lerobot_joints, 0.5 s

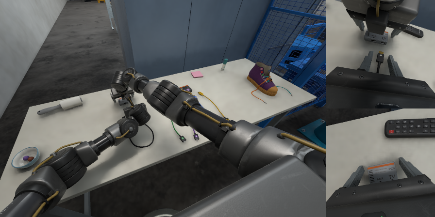R joints 72 -12 -35 16 -31 -54 -124, 794 -40 20, 46 2 -89, 7 -100 1, 100. L joints 55 -5 -80 67 13 -75 -111, 693 -70 17, 84 6 -54, 7 -100 0, 42. Torso joints 723. Camera 125 -31 569, 64 -26 -72, -38 -93 0
{"right_j1.pos": 72.3, "right_j2.pos": -11.8, "right_j3.pos": -34.9, "right_j4.pos": 15.6, "right_j5.pos": -31.0, "right_j6.pos": -54.2, "right_j7.pos": -124.2, "right_grip.pos": 91, "left_j1.pos": 55.1, "left_j2.pos": -5.3, "left_j3.pos": -80.1, "left_j4.pos": 67.0, "left_j5.pos": 13.3, "left_j6.pos": -74.8, "left_j7.pos": -110.7, "left_grip.pos": 38, "t1.pos": 722.6}

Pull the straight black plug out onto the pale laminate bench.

{"right_j1.pos": 73.2, "right_j2.pos": -8.6, "right_j3.pos": -34.2, "right_j4.pos": 26.5, "right_j5.pos": -44.6, "right_j6.pos": -61.7, "right_j7.pos": -111.8, "right_grip.pos": 100, "left_j1.pos": 57.4, "left_j2.pos": -3.2, "left_j3.pos": -78.6, "left_j4.pos": 79.0, "left_j5.pos": 12.4, "left_j6.pos": -85.5, "left_j7.pos": -111.8, "left_grip.pos": 57, "t1.pos": 722.6}
